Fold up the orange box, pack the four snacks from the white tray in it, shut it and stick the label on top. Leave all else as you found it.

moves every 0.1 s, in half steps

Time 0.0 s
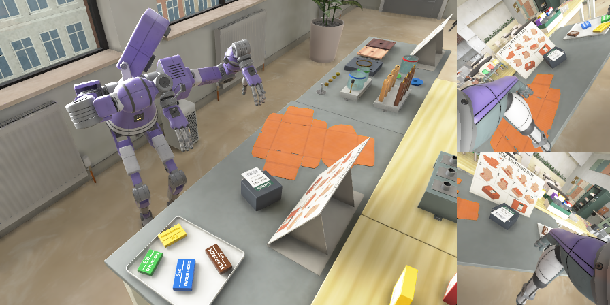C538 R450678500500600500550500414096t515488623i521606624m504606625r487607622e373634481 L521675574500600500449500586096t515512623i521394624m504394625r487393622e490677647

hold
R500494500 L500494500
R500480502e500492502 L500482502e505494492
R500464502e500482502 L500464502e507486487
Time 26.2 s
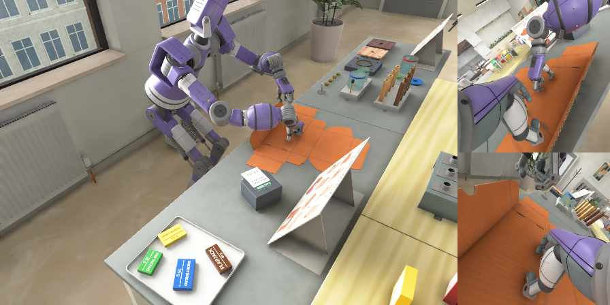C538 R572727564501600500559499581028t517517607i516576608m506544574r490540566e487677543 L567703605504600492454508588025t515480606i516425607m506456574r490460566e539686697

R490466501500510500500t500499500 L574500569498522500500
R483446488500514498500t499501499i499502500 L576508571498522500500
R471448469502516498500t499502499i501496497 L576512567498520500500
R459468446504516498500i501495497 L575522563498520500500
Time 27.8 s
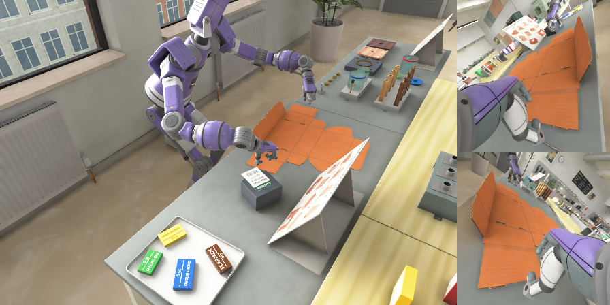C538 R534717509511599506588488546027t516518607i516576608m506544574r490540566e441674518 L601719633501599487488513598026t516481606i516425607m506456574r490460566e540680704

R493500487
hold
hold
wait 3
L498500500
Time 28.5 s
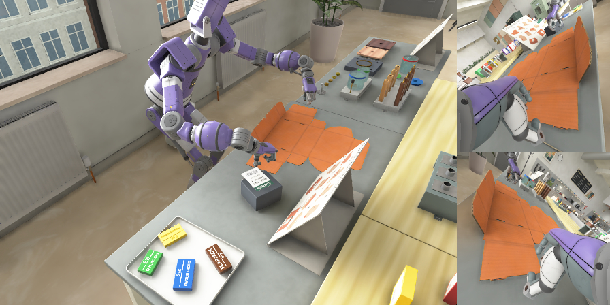C538 R533717507511599505589488545027t516518607i516576608m506544574r490540566e440674518 L601719633501599488488513598026t516481606i516425607m506456574r490460566e540680704

hold
hold
hold
R500502500
R500504500 L502502500
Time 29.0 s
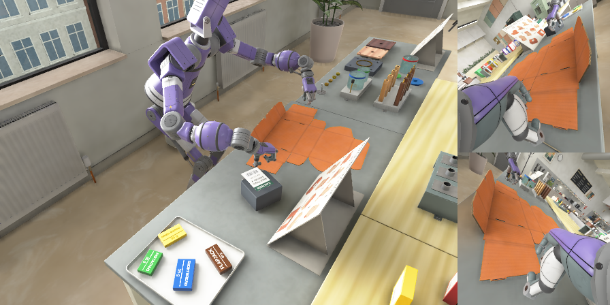C538 R533717507511599505589488545027t516518607i516576608m506544574r490540566e440674518 L601719633501599488488513598026t516481606i516425607m506456574r490460566e540680704

R498506500 L502506500500502500500
R498508500 L502508500
R498510500500502500500 L502508498
R500510502 L502506498
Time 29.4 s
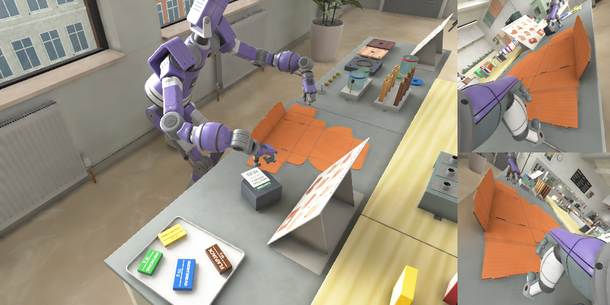C538 R533719507511599505589488544027t516518607i516576608m506544574r490540566e440675518 L601721633501599488489513599026t516481606i516425607m506456574r490460566e540680703

R500510502 L502506500
R500510502 L504508500
R498510500 L504508498500502500500
R498510500500502500500 L502508498
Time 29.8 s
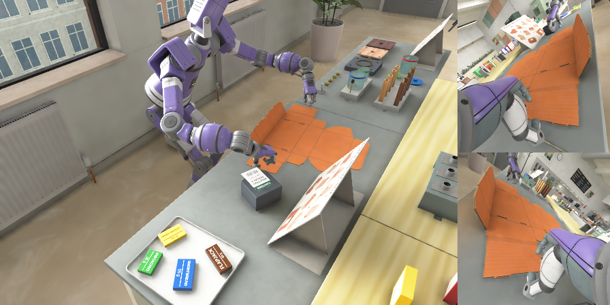C538 R533722507511599505589488544027t516518607i516576608m506544574r490540566e440676519 L602722633501599487490513599026t516481606i516425607m506456574r490460566e541681702

R500508500 L502508498
R500508500 L502508500
R500510500 L504506500
R498510500 L502508500
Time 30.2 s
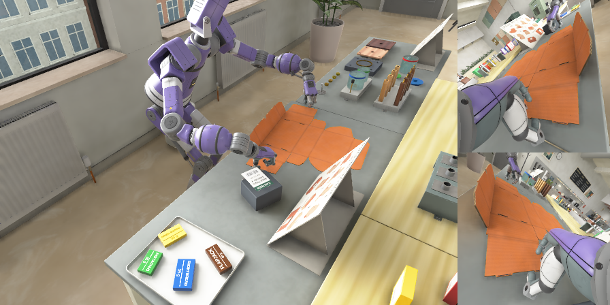C538 R533723507511599505589488543027t516518607i516576608m506544574r490540566e439676519 L603724633501599488490513599026t516481606i516425607m506456574r490460566e541681701

R498510502 L502508500500502500500
R500510502502502500500 L502510500
R500512502 L502512498
R500514502 L500514496
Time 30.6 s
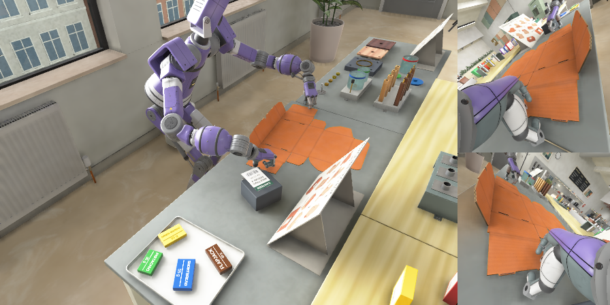C538 R532726508511599506590488542027t516518607i516576608m506544574r490540566e439677520 L603726632501599487491513599026t516481606i516425607m506456574r490460566e541682700

R502514502 L498512498
R502510502 L498508500
L500504500
Rt501501500 Lt501500500
R500504500
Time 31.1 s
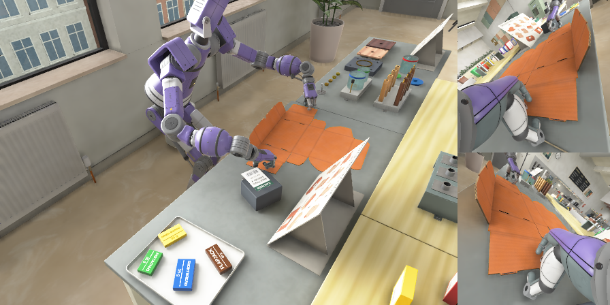C538 R533727508511599505590488542027t516518606i516576608m506544574r490540566e440678520 L603727632501599488491512599026t516481606i516425607m506456574r490460566e541683700

hold
Lt501500501
R502504504 L498502496
R503504506 L497502494
R507504511 L495502490t500501500
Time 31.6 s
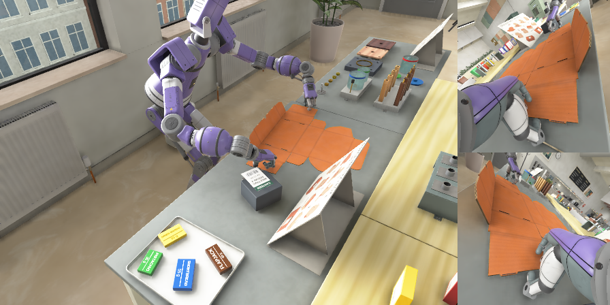C538 R533727509511599505590488542026t516519606i516576608m506544574r490540566e440678520 L602727632501599488491512599026t517481606i516425607m506456574r490460566e541683700

R507504513 L493502489t499501500
R505502510 L495502492
R505498508 L497498494
R505490508 L499490494t501499500
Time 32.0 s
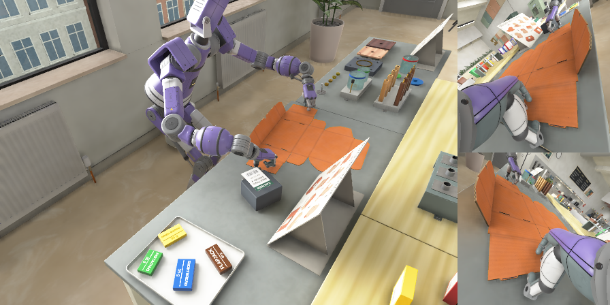C538 R534727510510599505590488542027t515518607i516576608m506544574r490540566e440678520 L602727630501599488491512599028t514483607i516425607m506456574r490460566e540683699

R505478508 L497478492t502498500
R507466511e497484492 L495466490t503497499
R509462515t503503499 L493460487t504497499
R510462519 L490462481t505496498
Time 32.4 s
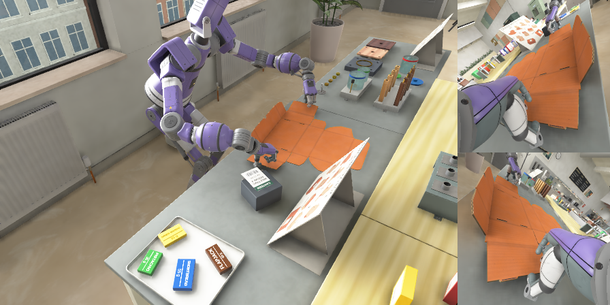C538 R534721511511599505590488543028t514516607i516576608m506544574r490540566e439676519 L601721630501599488491512599028t513484608i516425607m506456574r490460566e541681700

R512464523t504504498 L488464477
R516468527t505504498 L486468475t506496498
R517470532t505505498 L483472470t506496498
R521476536t505504499 L481476466
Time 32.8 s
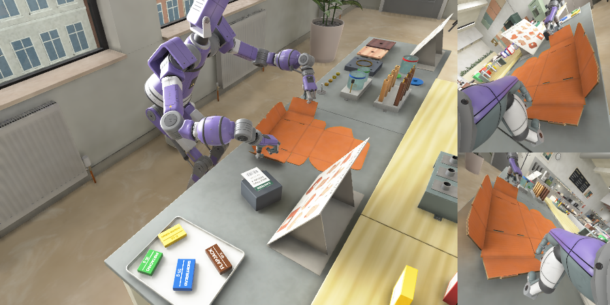C538 R537712515511599505590488543026t516519606i516576608m506544574r490540566e440673518 L599712625502599488491512599025t516481606i516425607m506456574r490460566e543679700

R521484538 L479482462t505497499
R523490538 L479490462t504499500
R523496538t503501500 L477494462
R521500538500500500500 L479498464t502501501
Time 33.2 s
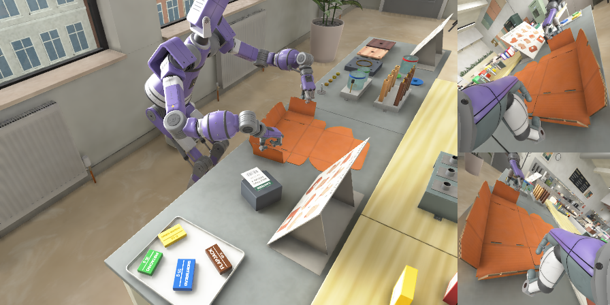C538 R541708522511599505590488543024t518521605i516576608m506544574r490540566e443673518 L595708617501599488491512599023t518479605i516425607m506456574r490460566e544679698

R517500532t501499501 L483500470t501502501
R513490517498496498500 L492490479500504498500
R514480503496492496500t500498502 L503478486499508494500t500503502
R525478484495488492500t499498501 L527476486497510492500t499502501
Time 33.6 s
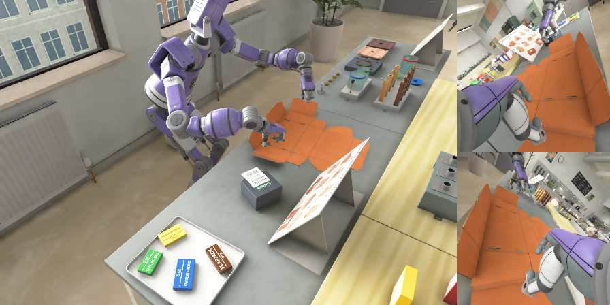C538 R544705525512599504588487547025t519520606i516576608m506544574r490540566e446673519 L594705614503599487495513599025t519481606i516425607m506456574r490460566e545679695

R541484467493486491500t498499500 L550484482497514490500t498501500
R554500455491486491500t498499500 L566502476497516488500t498500500
R564514451491484491500 L575516470497516486500
R562526459491484491500 L567526468497514486500
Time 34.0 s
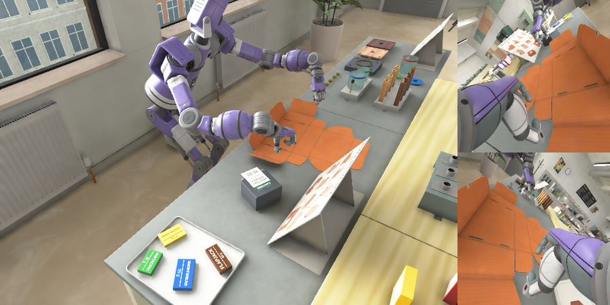C538 R555705516518598500582485556026t517519606i516576608m506544574r490540566e459672521 L607706609509598485506515599026t517481607i516425607m506456574r490460566e550675683

R559534473489484489500 L555532465497514486500
R546548498489486491500 L527546462497514488500
R534556519489486491500 L503554460497514488500
R522548522493490493500 L491548467497512490500
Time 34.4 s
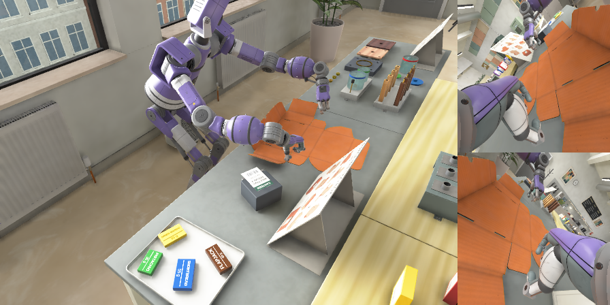C538 R566716516526597495572484567026t517518607i516576608m506544574r490540566e471673528 L614716600517597480520516597026t516481607i516425607m506456574r490460566e551673670

R514534519494494495500 L490534477499508492500
R507518511 L493520489
R502506504
hold
hold
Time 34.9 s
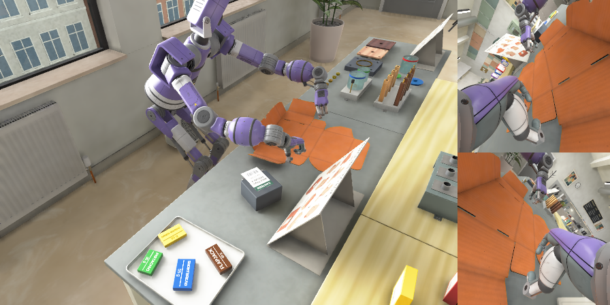C538 R568720518527596494571484569026t517518607i516576608m506544574r490540566e472675530 L613720597519596480522516596026t516481607i516425607m506456574r490460566e550676668

R500510500 L500510500
R500520500 L500520500
R500530500 L500528498
R502532502 L498532498
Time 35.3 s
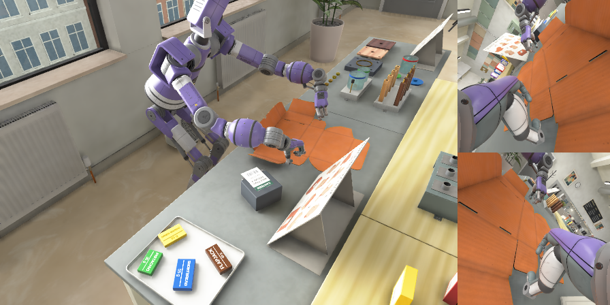C538 R568723518527596494571484568026t517518607i516576608m506544574r490540566e473676531 L613723597519596480522516596026t516481607i516425607m506456574r490460566e550676666

R503526506 L497526494
R505514508 L495516492
R505506510 L495506490
R505504510500498500500 L495502492
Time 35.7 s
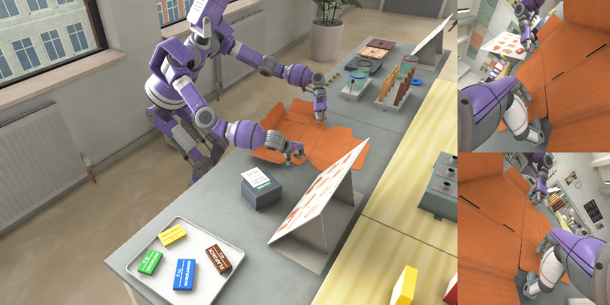C538 R568727519527596494571485568027t516518606i516576608m506544574r490540566e474677532 L612727596519596480522516596026t516482607i516425607m506456574r490460566e549677665

R505500508 L497498492
R505496508 L497494492
R505484508e495492492 L495482492
R505472510t501502499 L493470489
